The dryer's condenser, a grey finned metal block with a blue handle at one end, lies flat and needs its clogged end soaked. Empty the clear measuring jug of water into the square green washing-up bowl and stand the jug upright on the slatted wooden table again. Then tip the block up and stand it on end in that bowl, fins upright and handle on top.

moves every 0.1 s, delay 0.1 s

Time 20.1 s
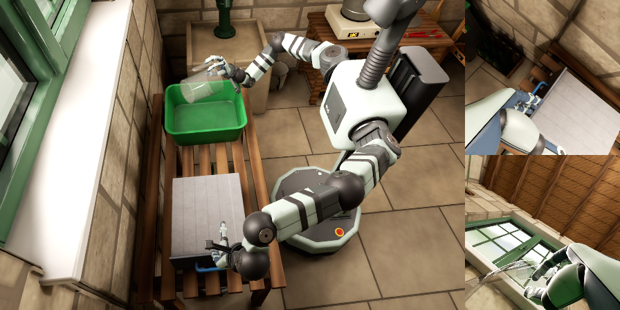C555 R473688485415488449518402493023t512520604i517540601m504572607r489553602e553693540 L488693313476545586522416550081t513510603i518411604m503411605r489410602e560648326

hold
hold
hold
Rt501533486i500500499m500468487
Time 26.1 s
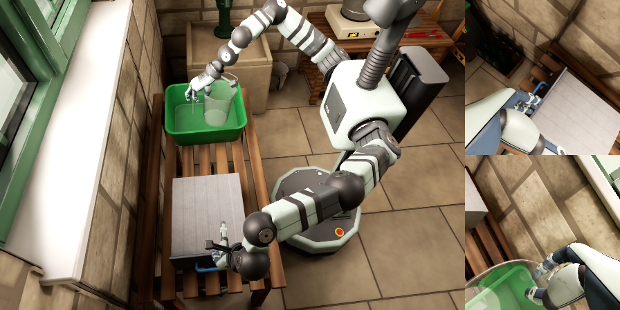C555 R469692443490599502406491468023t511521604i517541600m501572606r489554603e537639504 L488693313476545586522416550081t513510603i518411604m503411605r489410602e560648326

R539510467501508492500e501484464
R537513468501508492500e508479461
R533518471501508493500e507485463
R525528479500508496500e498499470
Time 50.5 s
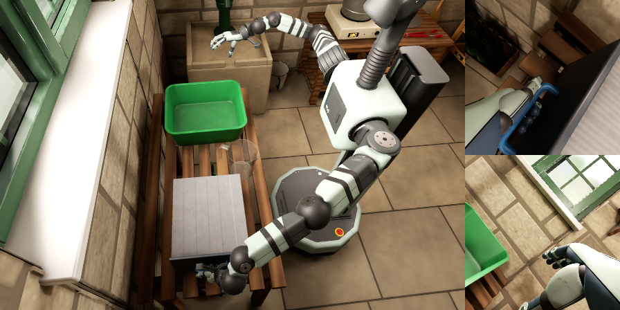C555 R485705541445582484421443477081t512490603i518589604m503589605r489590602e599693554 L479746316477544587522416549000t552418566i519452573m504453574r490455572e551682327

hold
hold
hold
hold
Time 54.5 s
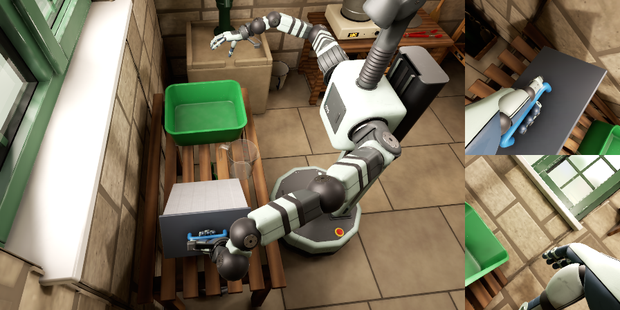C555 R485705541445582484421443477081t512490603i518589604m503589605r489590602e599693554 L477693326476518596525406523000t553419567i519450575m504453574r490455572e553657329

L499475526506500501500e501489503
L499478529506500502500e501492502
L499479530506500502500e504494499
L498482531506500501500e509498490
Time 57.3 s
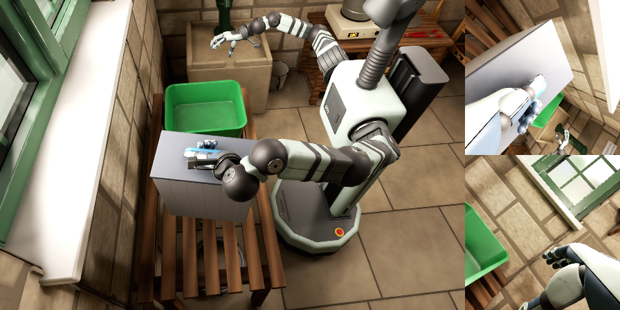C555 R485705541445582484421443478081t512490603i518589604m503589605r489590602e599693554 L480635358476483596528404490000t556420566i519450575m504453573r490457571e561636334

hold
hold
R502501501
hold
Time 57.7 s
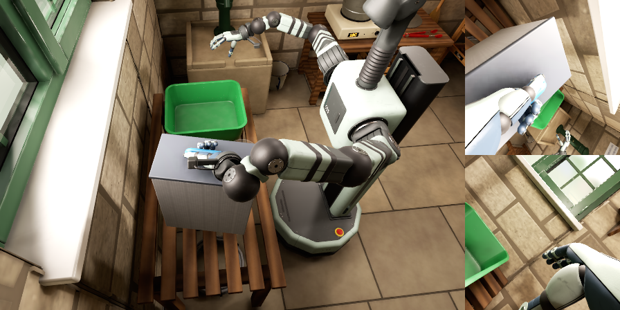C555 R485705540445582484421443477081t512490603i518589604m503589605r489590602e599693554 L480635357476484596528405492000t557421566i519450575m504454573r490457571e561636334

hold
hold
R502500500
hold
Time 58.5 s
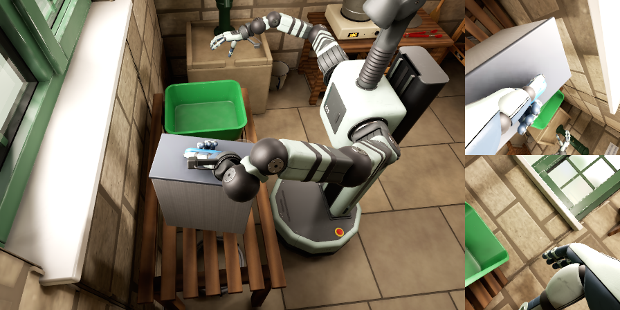C555 R485705541445582484421443477081t512490603i518589604m503589605r489590602e599693554 L480635357476484596528405492000t556421566i519450575m504454573r490457571e561636334

hold
hold
hold
hold
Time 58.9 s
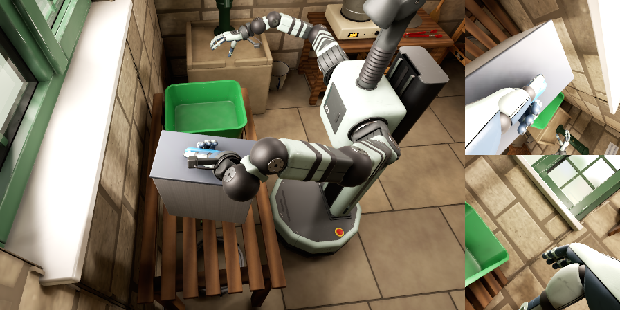C555 R485705541445582484421443477081t512490603i518589604m503589605r489590602e599693554 L480635358476484596528405491000t556420566i519450575m504454573r490457571e561636334

hold
hold
hold
hold
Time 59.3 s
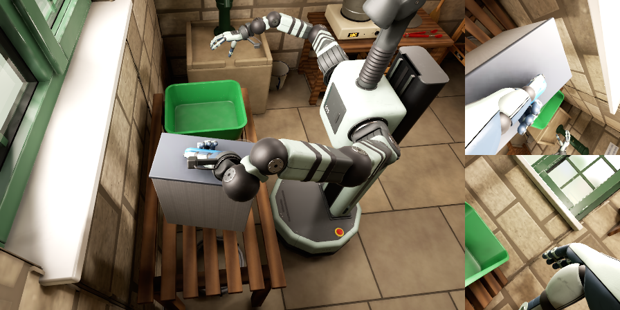C555 R485705541445582484421443477081t512490603i518589604m503589605r489590602e599693554 L480635358476484596528404492000t556421566i519450575m504454573r490457571e561636334

hold
hold
hold
hold
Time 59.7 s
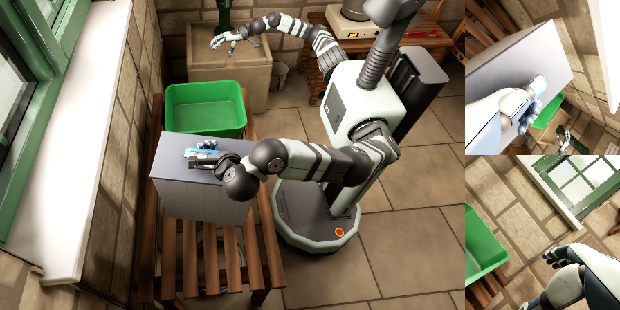C555 R485705541445582484421443477081t512490603i518589604m503589605r489590602e599693554 L480635358476484596528405492000t556420566i519450575m504454573r490457571e561636334

hold
hold
hold
hold
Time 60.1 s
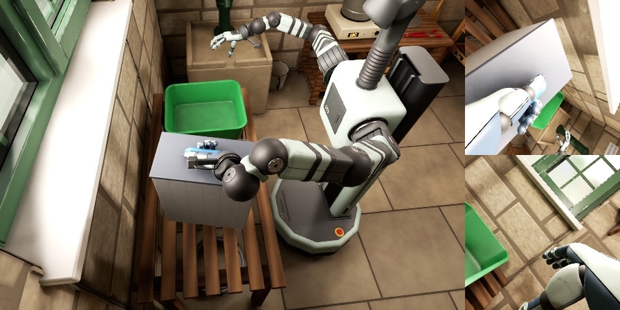C555 R485705541445582484421443477081t512490603i518589604m503589605r489590602e599693554 L480635358476484596528405491000t556420566i519450575m504454573r490457571e561636334

hold
hold
hold
hold
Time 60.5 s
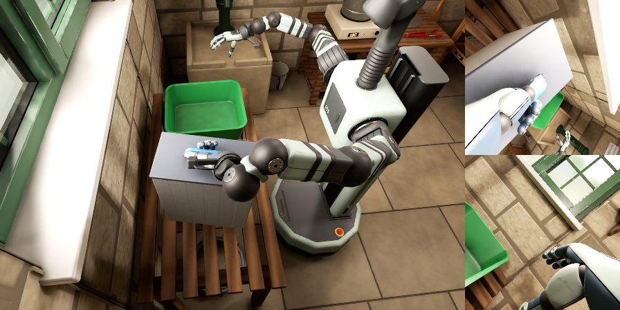C555 R485705541445582484421443477081t512490603i518589604m503589605r489590602e599693554 L480635358476484596528405492000t556420566i519450575m504454573r490457571e561636334

hold
hold
hold
hold
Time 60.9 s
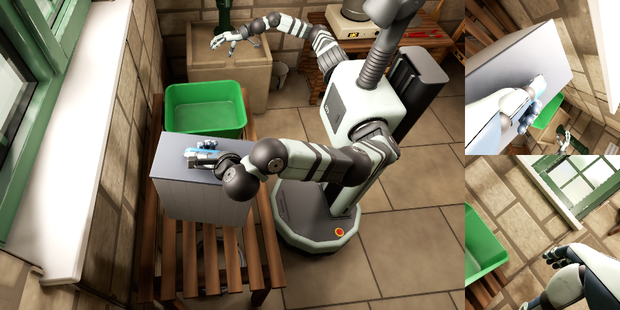C555 R485705541445582484421443477081t512490603i518589604m503589605r489590602e599693554 L480635358476484596528405491000t556420566i519450575m504454573r490457571e561636334

hold
hold
hold
hold
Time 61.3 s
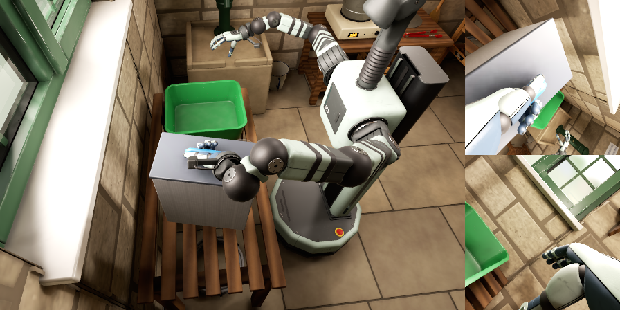C555 R485705541445582484421443477081t512490603i518589604m503589605r489590602e599693554 L480635358476484596528405492000t556420566i519450575m504454573r490457571e561636334

hold
hold
hold
hold
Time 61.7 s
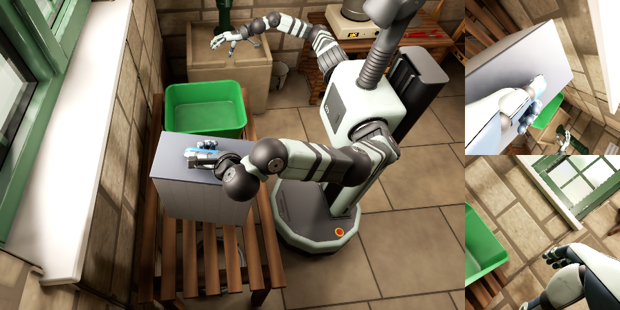C555 R485705541445582484421443477081t512490603i518589604m503589605r489590602e599693554 L480635358476484596528405491000t556420566i519450575m504454573r490457571e561636334

hold
hold
hold
hold
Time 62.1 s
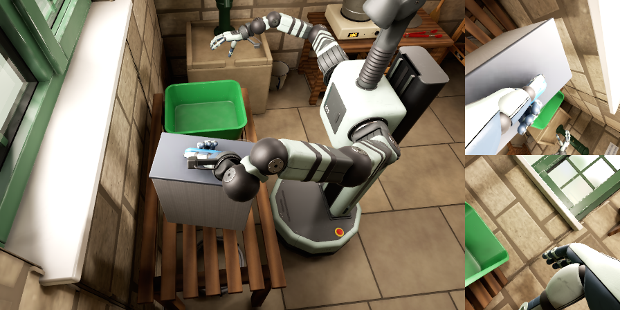C555 R485705541445582484421443477081t512490603i518589604m503589605r489590602e599693554 L480635358476484596528404492000t556420566i519450575m504454573r490457571e561636334

hold
hold
hold
hold
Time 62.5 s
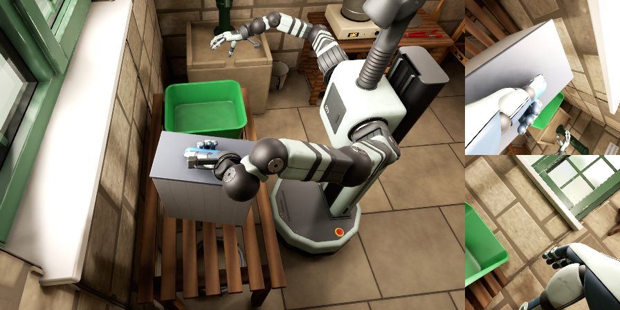C555 R485705541445582484421443477081t512490603i518589604m503589605r489590602e599693554 L480635358476484596528405491000t556420566i519450575m504454573r490457571e561636334

hold
hold
hold
hold
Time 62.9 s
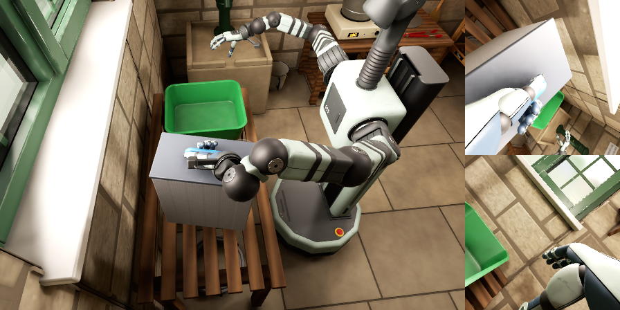C555 R485705541445582484421443477081t512490603i518589604m503589605r489590602e599693554 L480635358476484596528404492000t556420566i519450575m504454573r490457571e561636334

hold
hold
hold
hold
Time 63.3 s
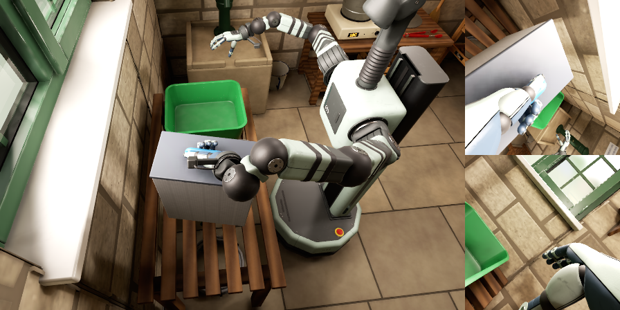C555 R485705541445582484421443477081t512490603i518589604m503589605r489590602e599693554 L480635358476484596528405491000t556420566i519450575m504454573r490457571e561636334

hold
hold
hold
hold
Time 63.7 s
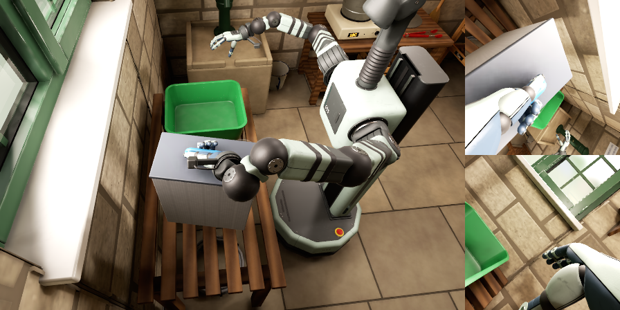C555 R485705541445582484421443477081t512490603i518589604m503589605r489590602e599693554 L480635358476484596528405492000t556420566i519450575m504454573r490457571e561636334

hold
hold
hold
hold
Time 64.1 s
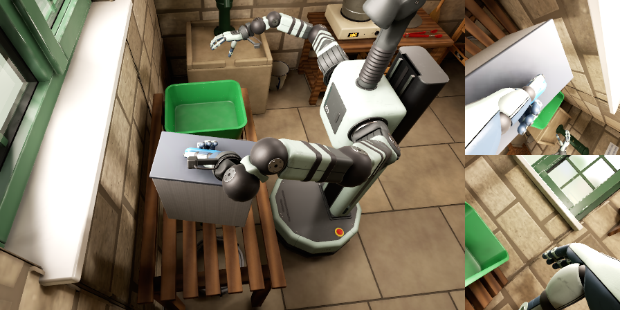C555 R485705541445582484421443477081t512490603i518589604m503589605r489590602e599693554 L480635358476484596528405492000t556420566i519450575m504454573r490457571e561636334

hold
hold
hold
hold
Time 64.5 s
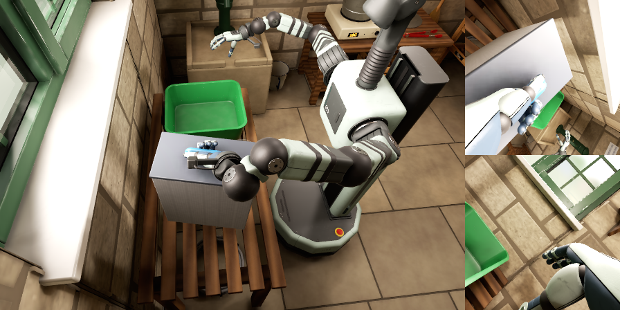C555 R485705541445582484421443477081t512490603i518589604m503589605r489590602e599693554 L480635358476484596528405491000t556420566i519450575m504454573r490457571e561636334

hold
hold
hold
hold
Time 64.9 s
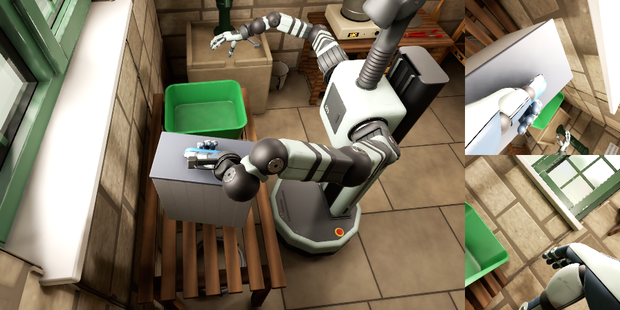C555 R485705541445582484421443477081t512490603i518589604m503589605r489590602e599693554 L480635358476484596528405492000t556420566i519450575m504454573r490457571e561636334

hold
hold
hold
hold
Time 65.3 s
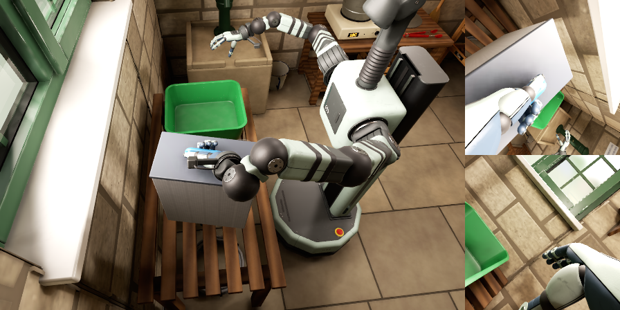C555 R485705541445582484421443477081t512490603i518589604m503589605r489590602e599693554 L480635358476484596528405491000t556420566i519450575m504454573r490457571e561636334

hold
L502495504499500500500
L502491507
L501488512499499499500
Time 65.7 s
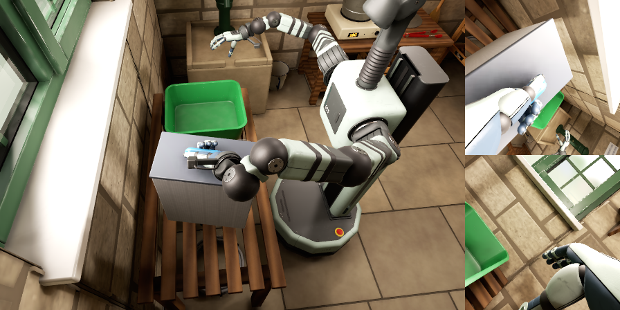C555 R485705541445582484421443477081t512490603i518589604m503589605r489590602e599693554 L480635358476484596528404491000t556420566i519450575m504454573r490457571e561635335

L501486516500498499500
L500485522501498499500
L499487527501499498500e497498504
L498492533501499498500e497505497
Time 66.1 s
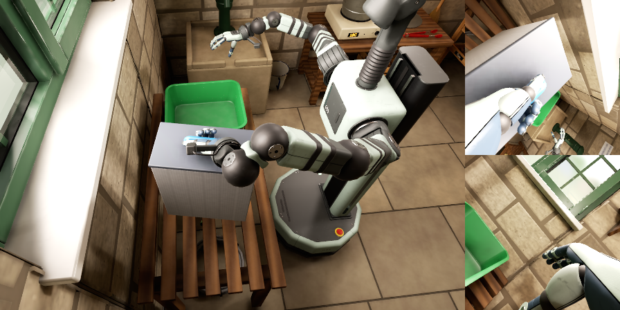C555 R485705541445582484421443477081t512490603i518589604m503589605r489590602e599693554 L479630364474483595527404490000t556420566i519450575m504454573r490457571e560634338

L498495537502498498500e497511492
L497496542502497497500e494516493
L497496546502498498500e490516499
L497496550503498498500e487516505
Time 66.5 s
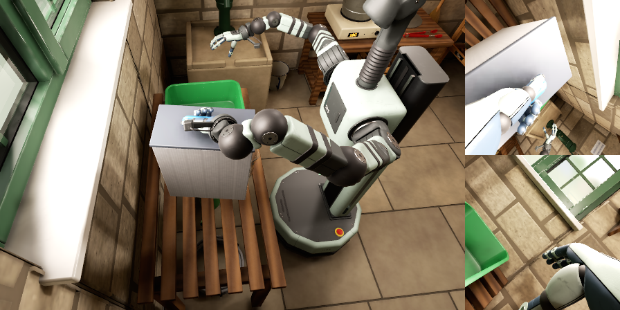C555 R485705541445582484421443477081t512490603i518589604m503589605r489590602e599692554 L476628380470480593523404487000t556421566i519450575m504454573r490457571e559638335

L497496552503498497500
L497496552502498497500
L497496551503498498500
L497497550503497497500
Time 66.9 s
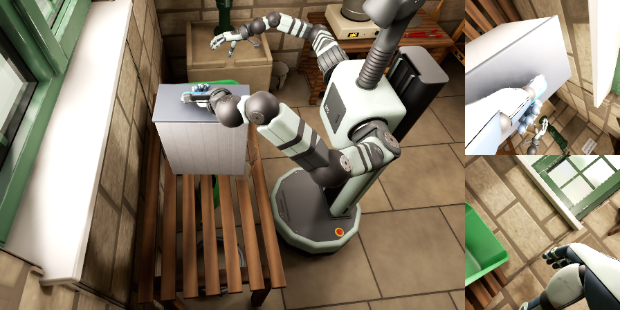C555 R485705541445582484421443478081t512490603i518589604m503589605r489590602e599693554 L473627402466476591520404483000t557421566i519450574m504454573r490457571e552643338

L496497550503497497500
L496497551502498497500
L496498550502498497500
L497498550502498498500
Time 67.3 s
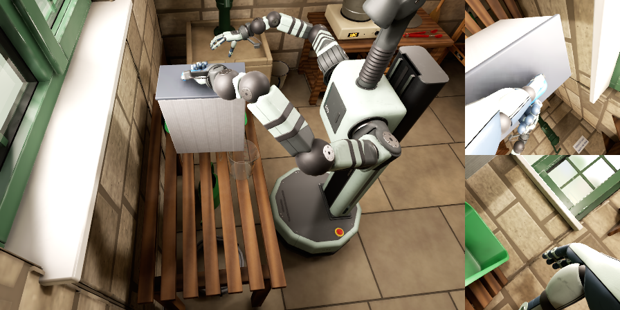C555 R485705541445582484421443478081t512490603i518589604m503589605r489590602e599693554 L470627424462473588517404478000t557421566i519450575m504454573r490456571e546644349

L497498549502498498500
L496498549501498498500
L497498550501499498500
L498498549
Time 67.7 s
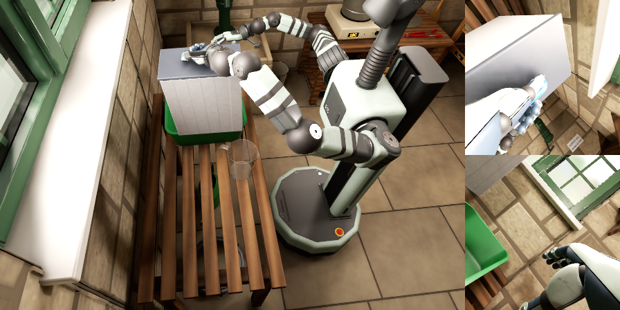C555 R485705541445582484421443478081t512490603i518589604m503589605r489590602e599693554 L467627446459471586516404475000t557421566i519450574m504454573r490456571e542643364

L497500546500499499500
L498503541500499499500
L499508537
L499511531
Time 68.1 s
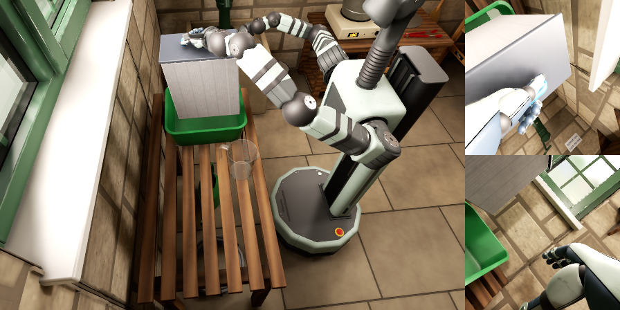C555 R485705541445582484421443478081t512490603i518589604m503589605r489590602e599693554 L465628467458470586515405474000t558421566i519450574m504454573r490456571e542641385

L500513525
L501513519
L502512514
L503509509e497506500
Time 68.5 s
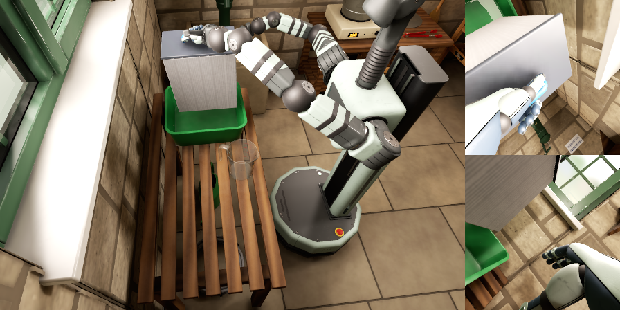C555 R485705541445582484421443478081t512490603i518589604m503589605r489590602e599693554 L463634480458470586515405474000t558421566i519451574m504454573r490456571e544644399

L504506504e496503494
L503502499e499501499
Le500501503
L504497499499500498500e500502504
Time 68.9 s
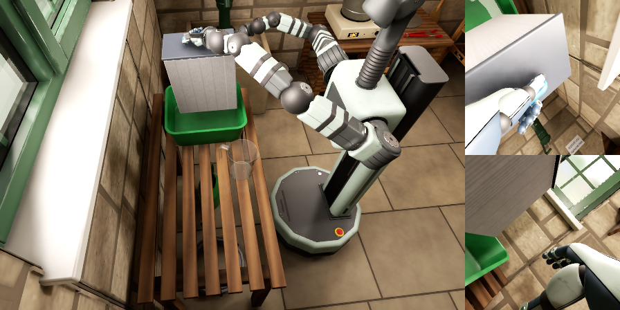C555 R485705541445582484421443477081t512490603i518589604m503589605r489590602e599693554 L462638483457470585515405474000t558421566i519451574m504454573r490456571e544645398

Le500502504
Le500502503
L504498498e500502503
Le500502503
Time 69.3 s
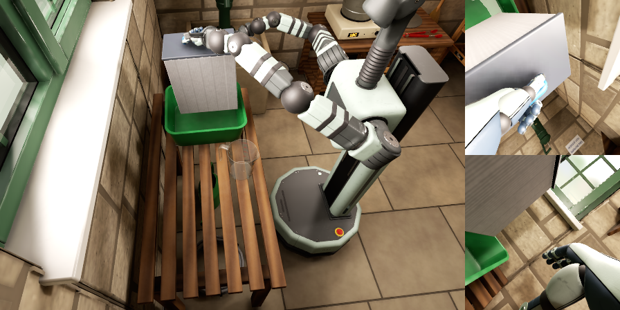C555 R485705541445582484421443478081t512490603i518589604m503589605r489590602e599693554 L463638483457470585514405473000t558421566i519451574m504454573r490456571e544645398

Le500502503
Le500502503
Le500502503
Le500502503
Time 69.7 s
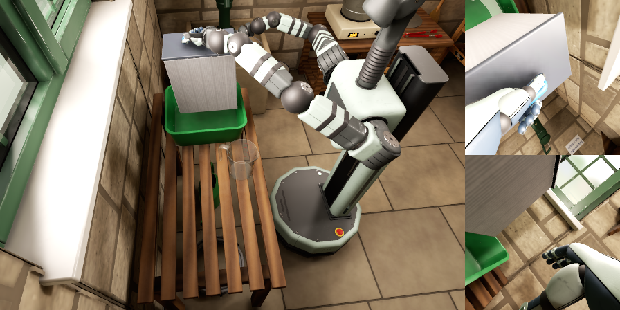C555 R485705541445582484421443478081t512490603i518589604m503589605r489590602e599693554 L463638483457470585514405474000t558421566i519451574m504454573r490456571e544645398

Le500502503
Le500502503
Le500502503
Le500502503
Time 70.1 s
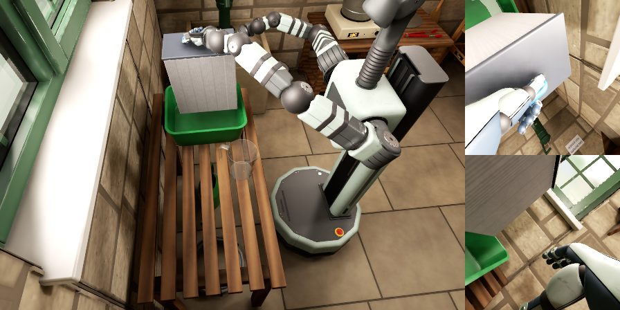C555 R485705541445582484421443478081t512490603i518589604m503589605r489590602e599693554 L463638483457470585514405473000t558421566i519451574m504454573r490456571e544645398

Le500502503
Le500502503
Le500502503
Le500502503
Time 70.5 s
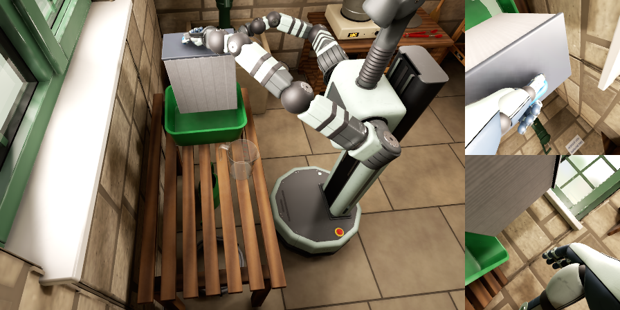C555 R485705541445582484421443478081t512490603i518589604m503589605r489590602e599693554 L463638483457470585514405474000t558421566i519451574m504454573r490456571e544645398

Le500502503
Le500502503
Le500502503
Le500502503
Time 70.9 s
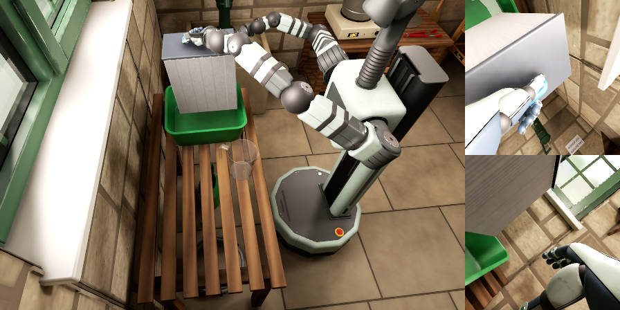C555 R485705541445582484421443478081t512490603i518589604m503589605r489590602e599693554 L463638483457470585514405473000t558421566i519451574m504454573r490456571e544645398

Le500502503
Le500502503
Le500502503
Le500502503
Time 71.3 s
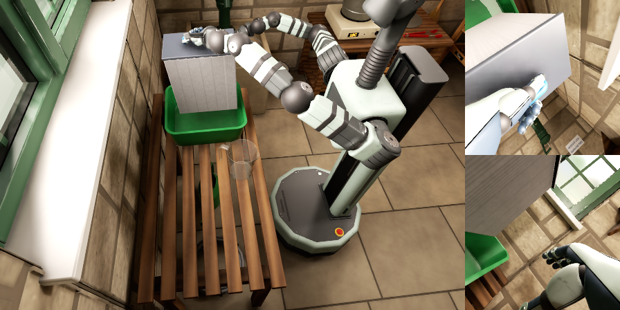C555 R485705541445582484421443478081t512490603i518589604m503589605r489590602e599693554 L463638483457470585514405474000t558421566i519451574m504454573r490456571e544645398

Le500502503
Le500502503
Le500502503
Le500502503
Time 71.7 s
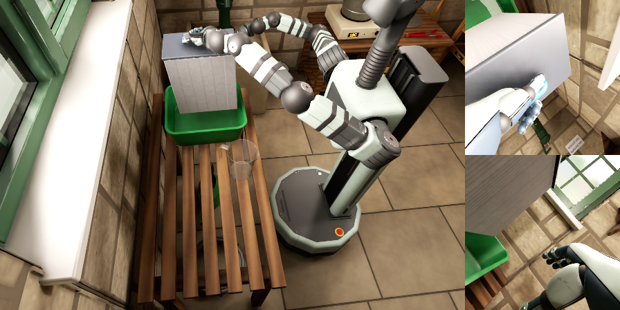C555 R485705541445582484421443478081t512490603i518589604m503589605r489590602e599693554 L463638483457470585514405473000t558421566i519451574m504454573r490456571e544645398

Le500502503
Le500502503
Le500502503
Le500502503
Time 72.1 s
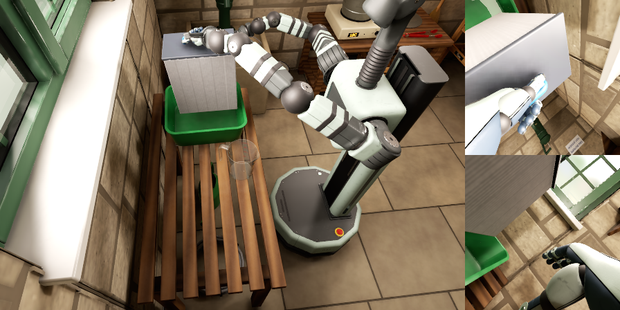C555 R485705541445582484421443478081t512490603i518589604m503589605r489590602e599693554 L463638483457470585514405474000t558421566i519451574m504454573r490456571e544645398

Le500502503
Le500502503
Le500502503
Le500502503
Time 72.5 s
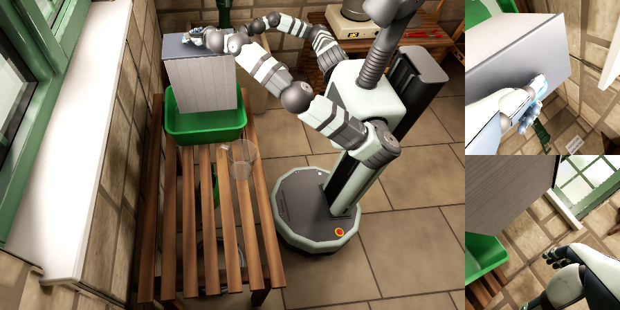C555 R485705541445582484421443478081t512490603i518589604m503589605r489590602e599693554 L463638483457470585514405473000t558421566i519451574m504454573r490456571e544645398

Le500502503
Le500502503
Le500502503
Le500502503
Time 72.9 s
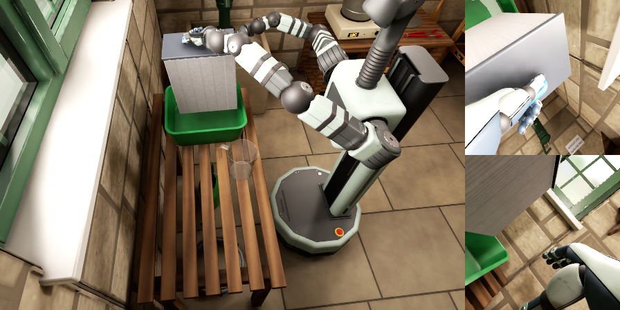C555 R485705541445582484421443478081t512490603i518589604m503589605r489590602e599693554 L463638483457470585514405474000t558421566i519451574m504454573r490456571e544645398

Le500502503
Le500502503
Le500502503
Le500502503
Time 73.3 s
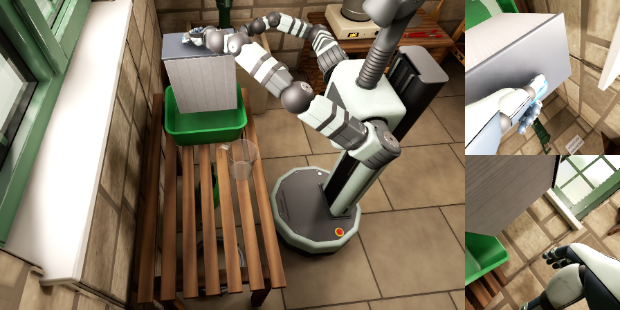C555 R485705541445582484421443478081t512490603i518589604m503589605r489590602e599693554 L463638483457470585514405473000t558421566i519451574m504454573r490456571e544645398

Le500502503
Le500502503
Le500502503
Le500502503
